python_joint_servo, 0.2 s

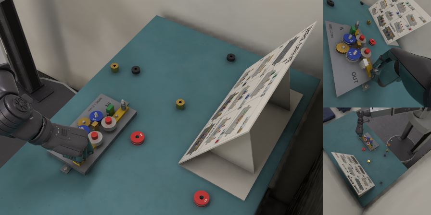R joints 22 81 189 37 -72 -80, 724 -154 51, 0 0 -100, 66 75 0, 13, tips 16 33 121, 24 64 122, 6 59 123, -8 29 68, -18 30 61. Torso joints 703. Base. Camera 1230 -417 890, -41 48 -77, 75 66 1
arm.servo_j([0.384, 1.419, 0.189, 0.640, -1.250, -1.390])
arm.gripper.move(0.013)
arm.move_thumb(0.016, 0.033, 0.121)
arm.move_index(0.024, 0.064, 0.122)
arm.move_middle(0.006, 0.059, 0.123)
arm.move_ring(-0.008, 0.029, 0.068)
arm.move_little(-0.018, 0.030, 0.061)
torso.move(0.703)
base.move(0.000, 0.000, 0.000)

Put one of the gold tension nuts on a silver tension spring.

arm.servo_j([0.384, 1.432, 0.188, 0.638, -1.261, -1.381])
arm.gripper.move(0.021)
arm.move_thumb(0.016, 0.030, 0.121)
arm.move_index(0.024, 0.067, 0.122)
arm.move_middle(0.006, 0.066, 0.123)
arm.move_ring(-0.008, 0.030, 0.072)
arm.move_little(-0.017, 0.031, 0.067)
